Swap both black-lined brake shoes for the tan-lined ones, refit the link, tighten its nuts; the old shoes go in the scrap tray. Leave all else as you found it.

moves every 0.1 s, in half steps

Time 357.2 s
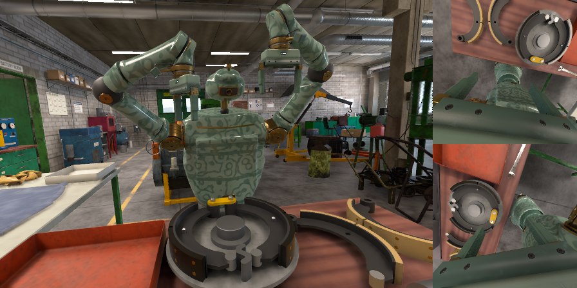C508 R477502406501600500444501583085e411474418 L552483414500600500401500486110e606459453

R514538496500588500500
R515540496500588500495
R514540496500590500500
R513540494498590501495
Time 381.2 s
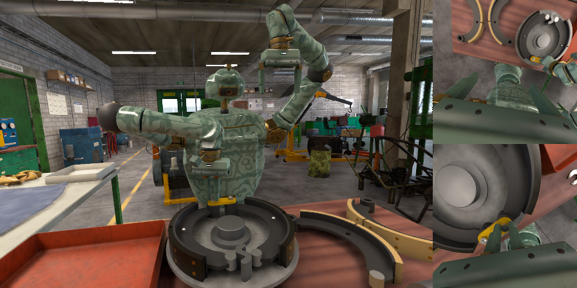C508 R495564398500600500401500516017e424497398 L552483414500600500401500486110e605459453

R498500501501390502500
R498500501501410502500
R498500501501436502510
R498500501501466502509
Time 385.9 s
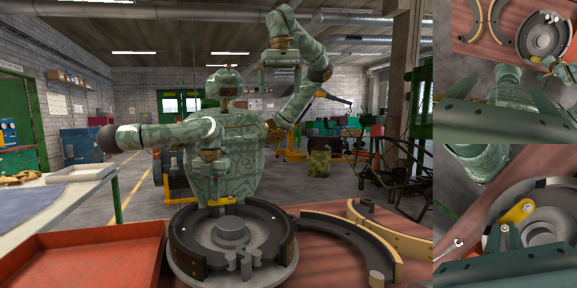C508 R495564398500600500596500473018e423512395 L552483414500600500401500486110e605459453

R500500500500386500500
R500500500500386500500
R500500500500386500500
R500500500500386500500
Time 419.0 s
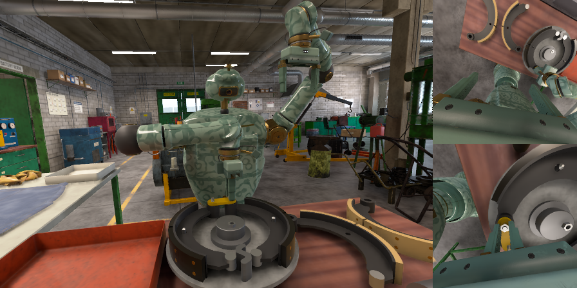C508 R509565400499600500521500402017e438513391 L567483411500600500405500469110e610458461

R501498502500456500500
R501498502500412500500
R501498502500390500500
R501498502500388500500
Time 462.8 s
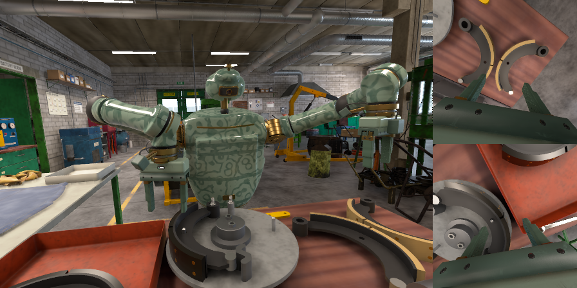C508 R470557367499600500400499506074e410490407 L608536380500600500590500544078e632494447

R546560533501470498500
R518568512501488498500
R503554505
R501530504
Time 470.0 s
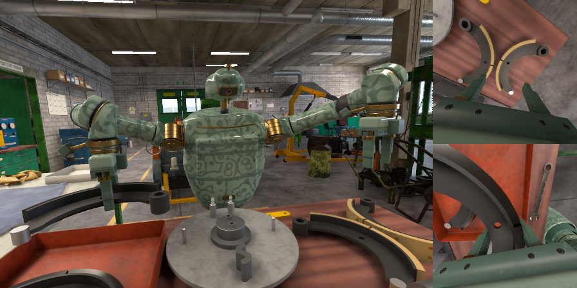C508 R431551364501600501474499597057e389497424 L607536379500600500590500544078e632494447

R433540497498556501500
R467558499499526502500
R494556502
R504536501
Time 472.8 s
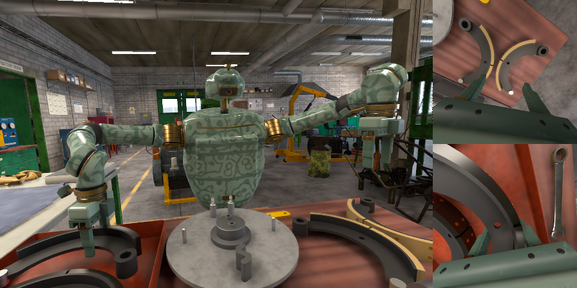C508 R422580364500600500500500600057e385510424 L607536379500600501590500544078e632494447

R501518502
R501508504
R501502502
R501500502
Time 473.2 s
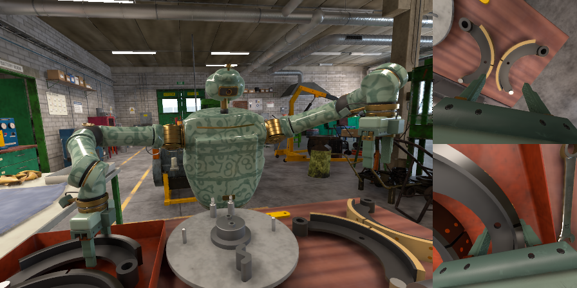C508 R422585364500600500500500600057e385512424 L607536379500600500590500544078e632494447

hold
R501490502
hold
hold
R501488502
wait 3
R501486502
hold
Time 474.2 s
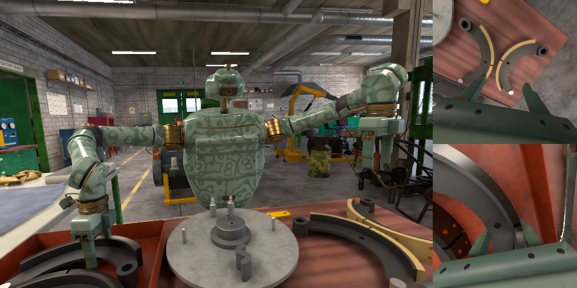C508 R422586364500600500500500600057e385512424 L607536379500600501590500544078e632494447

hold
hold
R501498502500500500517
hold
hold
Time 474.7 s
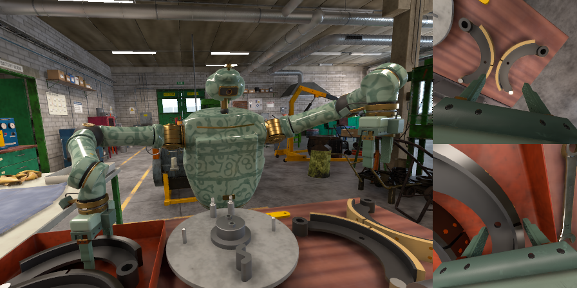C508 R422585364500600500500500600074e386512423 L608536380500600500590500544078e632494447

R499500502
R501498502
R501488502
R500476500
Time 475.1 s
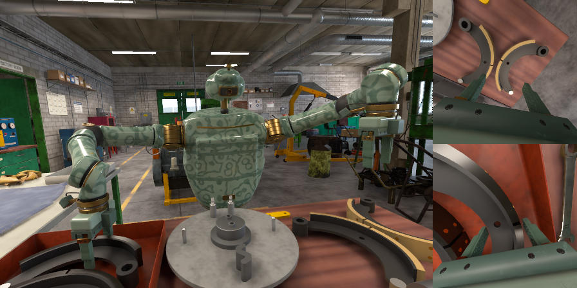C508 R422585364500600500500500600074e386511424 L608536380500600500590500544078e632494447

R498454501
R498430501
R500408500
R500400500
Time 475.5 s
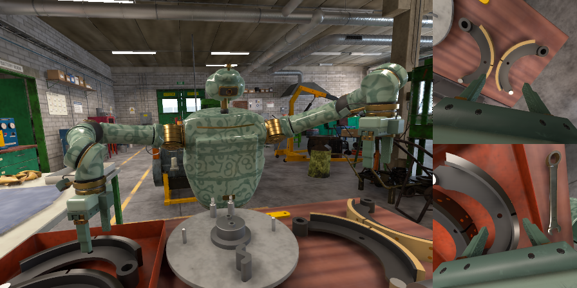C508 R422571364500600500500500600074e385507425 L607536380500600500590500544078e632494447

R501408502
R501424502
R500446500
R500464500
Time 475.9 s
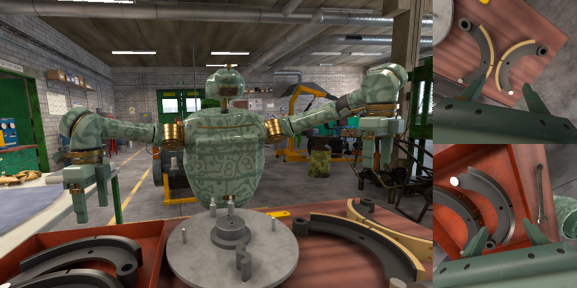C508 R422555364500600500500500600074e385502426 L608536380500600500590500544078e632494447

hold
R501494502
hold
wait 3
R498500501
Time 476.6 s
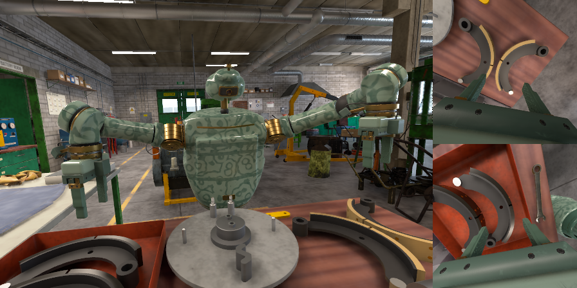C508 R422553364500600500500500600074e386501426 L608536380500600500590500544078e632494447

R498502499
hold
hold
hold
B499496497
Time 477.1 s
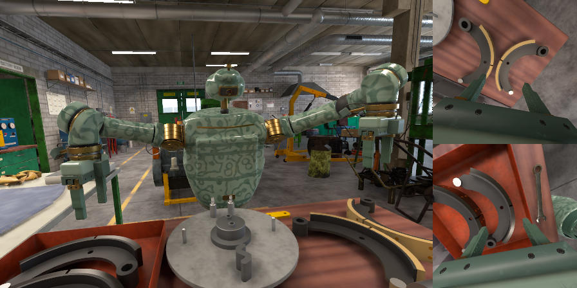C508 R421553364500600500500500600074e386501426 L608536380500600500590500544078e632494447

B497485490
B494472481
L490496501499500498500 B492463475
L492496502 B492461473
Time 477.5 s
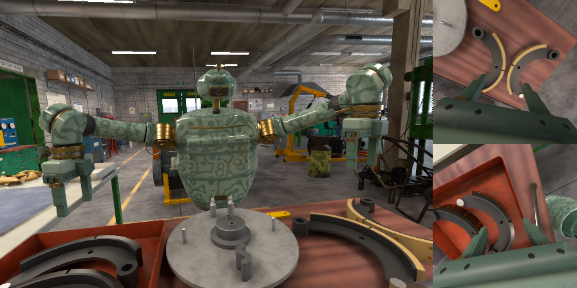C508 R404553369500600500505500600074e372501433 L591536375500600500592500540078e618494442

B493466477
B495477485
hold
hold
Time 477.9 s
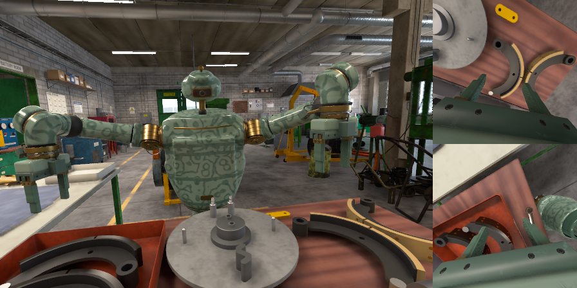C508 R386553374501600500509500600074e358501440 L573536373501600500594499535078e605494437

hold
hold
hold
hold
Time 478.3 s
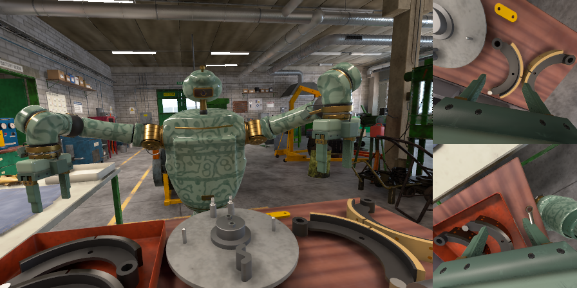C508 R388553374500600500509500600074e358501440 L574536372500600500594500535078e605494438

hold
hold
hold
L507504504500502500500
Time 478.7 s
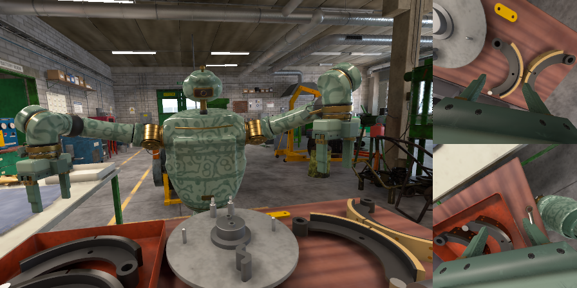C508 R388553374500600500509500600074e358501440 L574536372500600500594500535078e605494438

L521510509500506500500
L539520514500510500500
L553530519500514500500
L571542525500518500500
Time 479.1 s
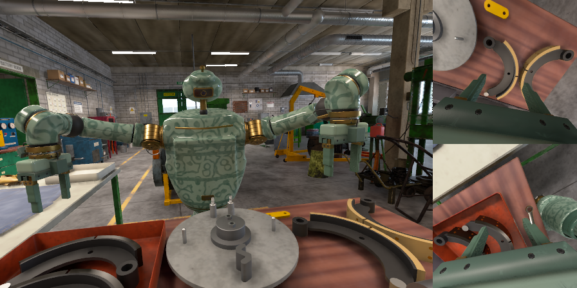C508 R388553374500600500509500600074e358501440 L582541375500600500596500529078e609497442

L585548531500520500500
L592552533500522500500
L590556534500522500500
L574568528500518500500
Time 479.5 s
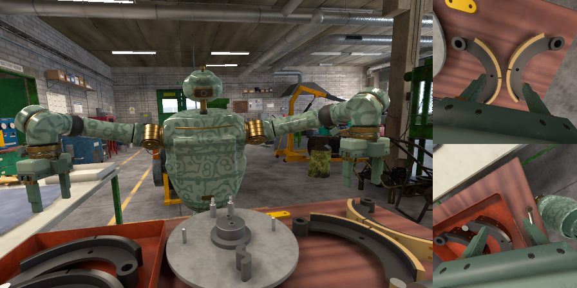C508 R388553374500600500509500600074e358501440 L601552381500600500599500513078e617504452

L555580519500514500500
L530580511
L510570506
L499550502
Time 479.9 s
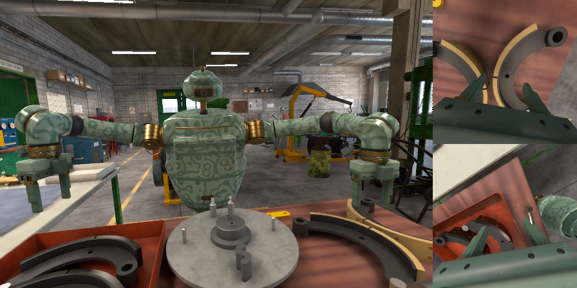C508 R388553374500600500509500600074e358501440 L608569383500600500600500507078e619511455

L498530501
L500514500
hold
hold
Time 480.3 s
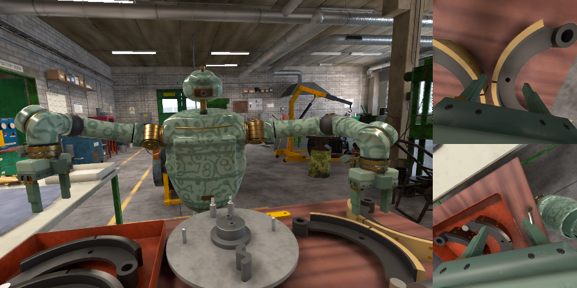C508 R388553374500600500509500600074e358501440 L608573383500600500600500507078e619512455

hold
L500512500500500500492
L500528500
L500546500
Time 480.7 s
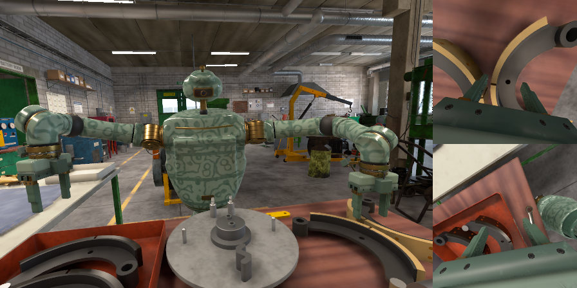C508 R388553374500600500509500600074e358501440 L608577383500600500600500507070e619513455

L500556500
L501550502
L501534502
L498516501
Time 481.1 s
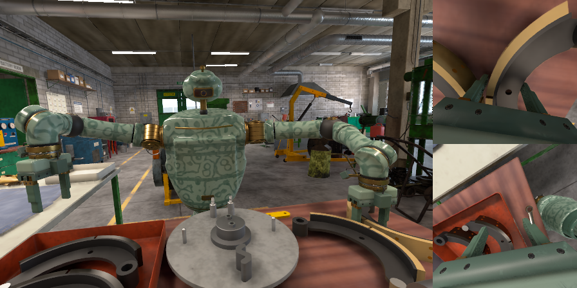C508 R388553374500600500509500600074e358501440 L608587383499600500600500507070e619516454

L498504501499502498460
L500498500499502498460
L498498501500500500460
L500498500500500500490
L500496500500500500490
L500486500500500500490
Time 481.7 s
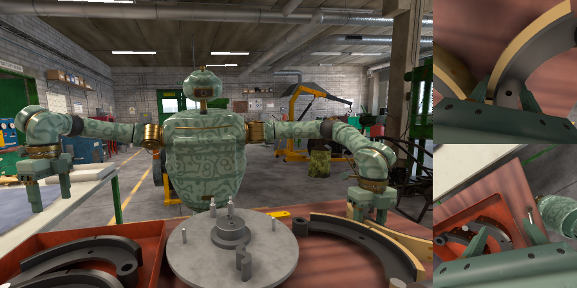C508 R388553374500600500509500600074e358501440 L608587383500600500600500507058e619517453

L500470500
L498440501
L498410501e501464510
L496384499497500497500
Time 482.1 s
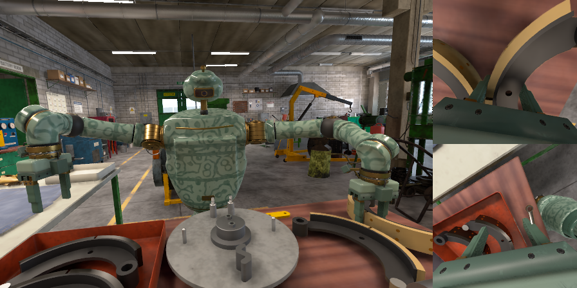C508 R388553374500600500509500600074e358501440 L608579383499600501600501507058e619514455

L493358498
L482358494
L459376494497498497500
L423422490
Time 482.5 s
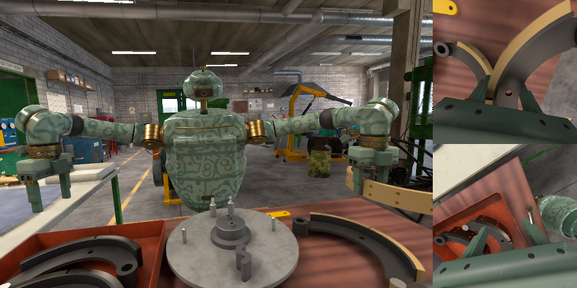C508 R388553374500600500509500600074e358501440 L605555383499600501600501507058e618505454

L393458485
L376480484
L374482484
L374482486499502496500e462478442
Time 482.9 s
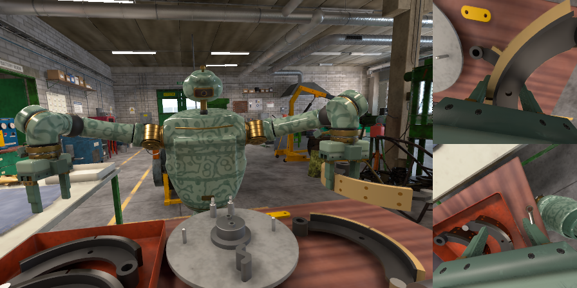C508 R388553374500600500509500600074e358501440 L581552379499600500600501508058e613503445

L374482486e456478437
L374482486e448482435
L374482486e441482433
L376482486e432484431
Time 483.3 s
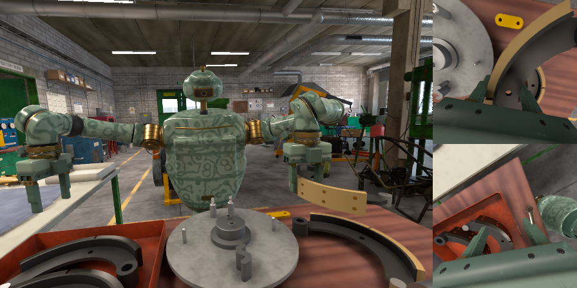C508 R388553374500600500509500600074e358501440 L554552376499600500600501508058e603500432

L376482486499500496500e424482433
L376482486e419486437
L374482486e412488441
L376482486e405486447
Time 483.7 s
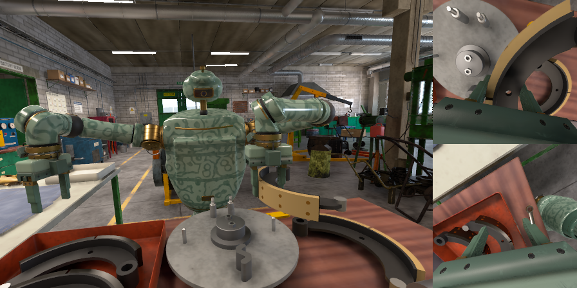C508 R388553374500600500509500600074e358501440 L528552373499600501600501509058e586500418

L376482486e396486451
L376484486e392490459
L376482486e385490466
L376482486495500497500e379490474
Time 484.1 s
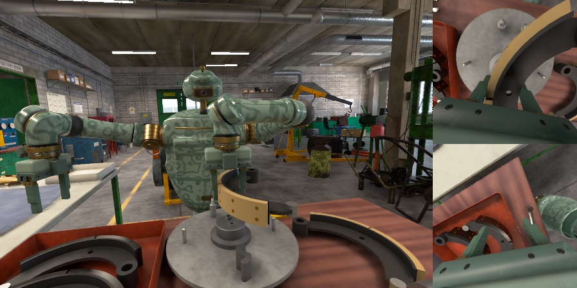C508 R388553374500600500509500600074e358501440 L501552370499600502600501509058e564499409

L378482485e376494484
L385484487e376494494
L396488491e385498504
L430506494e421510505
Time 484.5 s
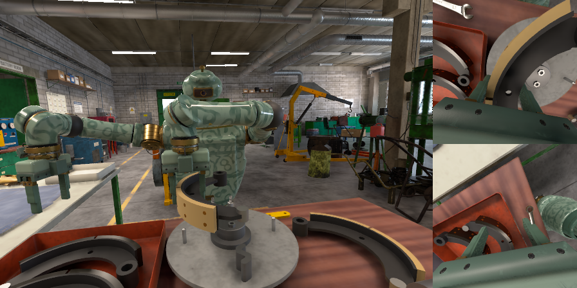C508 R388553374500600500509500600074e358501440 L477552367499600501600501509058e539501406

L466520497e459514503
L494520500e485512500
L503508503e494504500
L503494503e494496502
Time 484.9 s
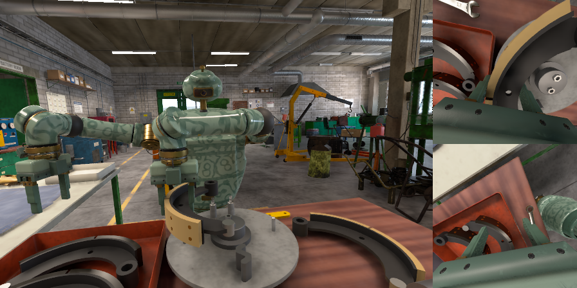C508 R388553374500600500509500600074e358501440 L472559367498600500600502509058e535505406

Le490490503
hold
hold
L503484505501500496500
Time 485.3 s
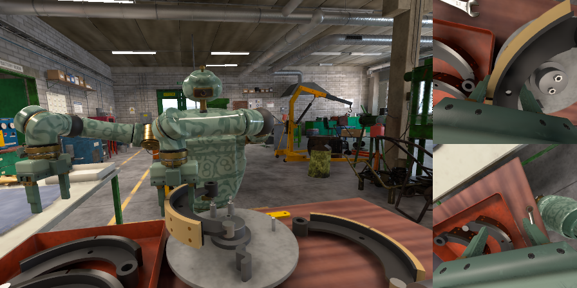C508 R388553374500600500509500600074e358501440 L472559367499600500600501509058e534505406

hold
L502490508500500494500
L504498514
L504508515501500496500
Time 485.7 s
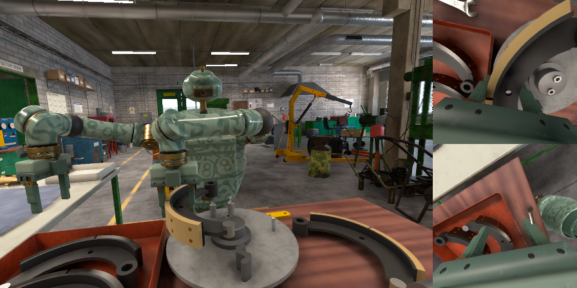C508 R388553374500600500509500600074e358501440 L472560367500600500600500509058e534505406

L505514511
L504516507
L501512504501500496500
L501504504
